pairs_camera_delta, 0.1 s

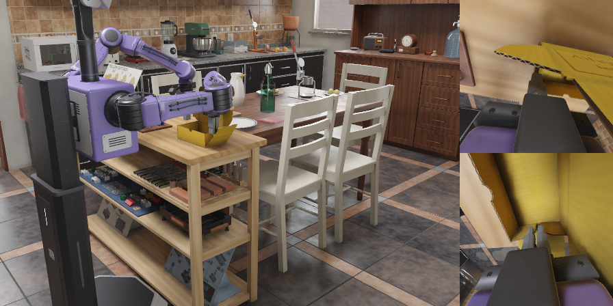R -70 -94 1890, -4 96 28, 74 -16 66, 8. L -194 -162 2005, 1 95 32, 68 23 -70, 0. Base. Camera 571, -1 -95 -32

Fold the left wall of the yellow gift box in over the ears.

R: position x=+1 y=+7 z=+2 rotation rx=-0.2 ry=-0.1 rz=+0.1 grip=+2 | L: position x=+3 y=+23 z=+7 rotation rx=+0.0 ry=+0.0 rz=+0.1 | base forward=+0 left=+0 turn_left=+0.0
